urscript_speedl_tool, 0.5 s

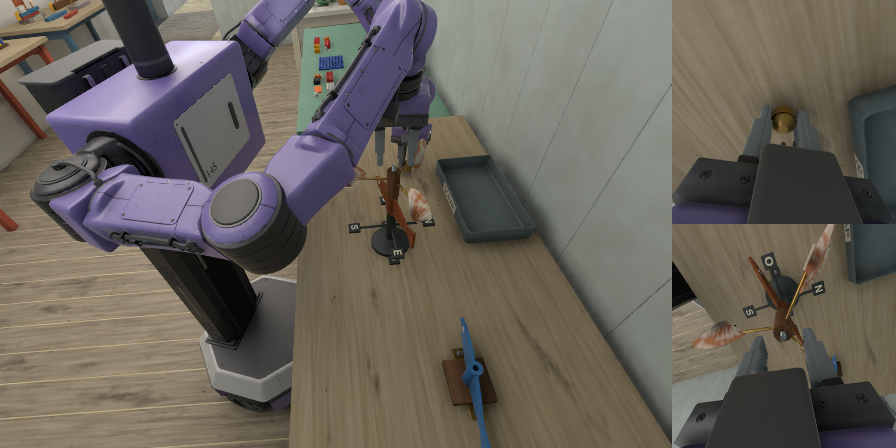R 79 359 510, 0 100 0, 100 0 -10, 44. L 158 573 774, 0 100 0, 88 0 -47, 28. Base. Camera 1402, -6 72 69, 100 8 0

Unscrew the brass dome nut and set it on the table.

speedl(in_tool([0.001, -0.001, 0.054, 0.00, 0.00, 0.00]), a=5) # right
rq_move(135) # right
speedl(in_tool([0.001, 0.001, 0.028, 0.00, 0.00, 0.00]), a=5) # left
rq_move(254) # left
set_base([0.000, 0.000, 0.000])
